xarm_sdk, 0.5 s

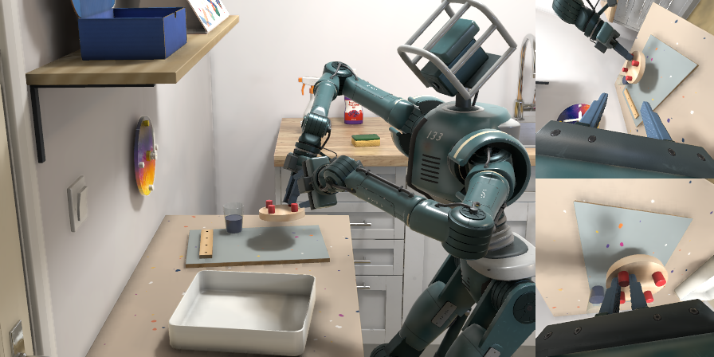R 439 -142 114, 37 21 -90, -27 96 11, 16. L 450 82 211, 25 -87 -43, -10 42 -90, 58. Base. Camera 778 1783 766, -14 -95 -29, -99 15 -2
right.set_servo_cartesian([439.1, -141.6, 113.8, 173.2, 24.4, -167.3])
right.set_gripper_position(126)
left.set_servo_cartesian([450.1, 82.3, 211.1, -115.4, 0.7, -164.6])
left.set_gripper_position(448)
base.move(0.0, 0.0, 0.0)

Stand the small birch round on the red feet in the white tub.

right.set_servo_cartesian([460.5, -80.4, 163.8, 156.3, 27.9, -160.3])
right.set_gripper_position(0)
left.set_servo_cartesian([450.0, 82.4, 210.9, -115.4, 0.7, -164.6])
left.set_gripper_position(390)
base.move(0.1, 0.1, 0.0)
